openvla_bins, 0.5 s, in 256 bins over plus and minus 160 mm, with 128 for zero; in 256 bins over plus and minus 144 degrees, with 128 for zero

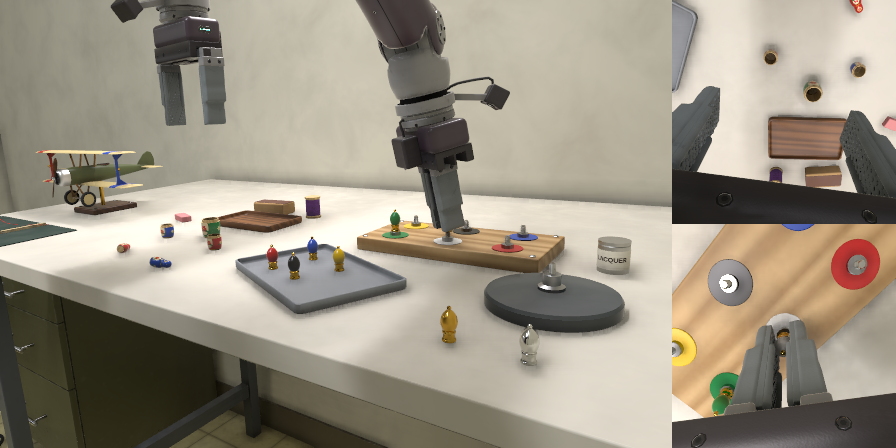R 140 -7 656, 24 93 27, 31 19 -93, 11. L -197 -149 723, 4 98 21, -71 -12 70, 94. Camera 188, -4 -98 -21

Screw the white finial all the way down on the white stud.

128 130 129 127 113 126 68 128 128 128 128 128 128 255
